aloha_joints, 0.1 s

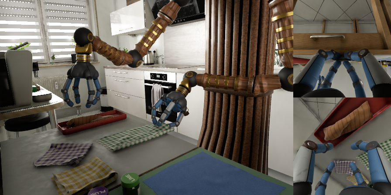R joints 45 38 -65 97 33 -103 -68, 721 -246 901, 14 0 -99, -9 100 -1, 84, tips 0 -52 179, 51 0 179, 0 52 179, -52 0 179. L joints -78 -18 11 112 -44 -75 26, 456 -37 779, 77 -1 -64, -45 71 -54, 21, tips 0 22 177, 19 0 176, 0 -18 175, -19 0 175. Torso joints 433. Base. Camera 1007 630 1100, -58 -79 -22, -80 60 -5
[-1.358, -0.319, 0.199, 1.956, -0.763, -1.310, 0.460, 0.11, 0.000, 0.022, 0.177, 0.019, 0.000, 0.176, 0.000, -0.018, 0.175, -0.019, 0.000, 0.175, 0.790, 0.664, -1.133, 1.694, 0.570, -1.805, -1.178, 0.43, 0.000, -0.052, 0.179, 0.051, 0.000, 0.179, 0.000, 0.052, 0.179, -0.052, 0.000, 0.179, 0.433, 0.000, 0.000, 0.000]

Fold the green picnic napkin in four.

[-1.359, -0.320, 0.196, 1.956, -0.766, -1.312, 0.464, 0.10, 0.000, 0.020, 0.177, 0.017, 0.000, 0.176, 0.000, -0.018, 0.175, -0.017, 0.000, 0.175, 0.790, 0.664, -1.133, 1.694, 0.570, -1.805, -1.178, 0.43, 0.000, -0.052, 0.179, 0.052, 0.000, 0.179, 0.000, 0.052, 0.179, -0.052, 0.000, 0.179, 0.433, 0.000, 0.000, 0.000]
